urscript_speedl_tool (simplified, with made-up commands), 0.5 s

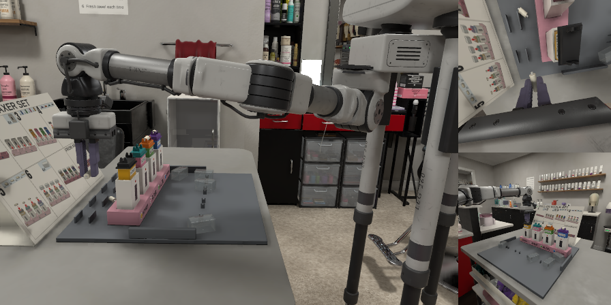R -289 236 701, 0 100 0, 100 0 5, 11. Base. Camera 379, 1 26 96, 100 -2 0

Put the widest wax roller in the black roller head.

speedl(in_tool([0.086, 0.104, -0.069, 0.00, -0.01, 0.12]), a=5)
rq_move(255)
set_base([0.000, 0.000, 0.000])
